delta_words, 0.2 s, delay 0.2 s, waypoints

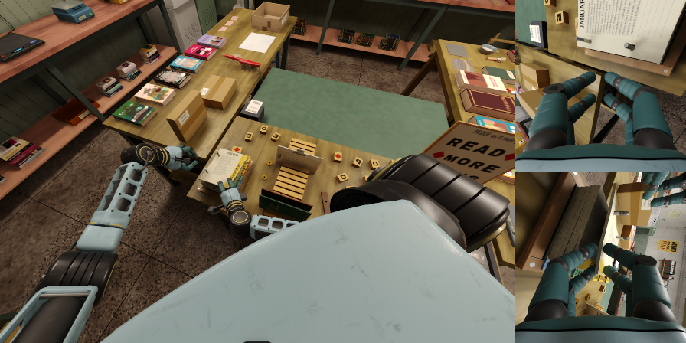R -128 637 304, -36 44 82, -17 -90 40, 6, tips 18 -10 130, 19 12 130, -19 12 130, -19 -11 130. L -274 591 402, 33 80 51, -14 57 -81, 11, tips 19 13 131, 19 -14 131, -19 -14 131, -19 14 131. Base. Head -30 60. Camera 739, 0 87 50, 100 0 0

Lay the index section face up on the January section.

R right 24 up 35 near 21 tipaway 3 ccw 4 open 2t500498500i500500500m500500500r500499500 L right 0 tipaway 0 open 1t500500500i500500500m500500500r500500500 B500500501 E502500
